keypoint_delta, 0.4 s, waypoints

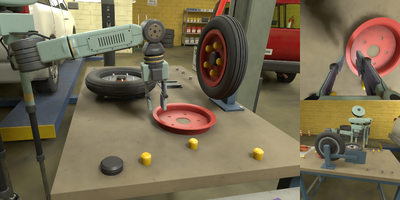R 32 285 709, 10 99 2, 98 -10 18, 34. Base. Camera 357, 1 35 93, 100 -3 0

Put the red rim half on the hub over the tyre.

R500552501500499500500499500 B500500500
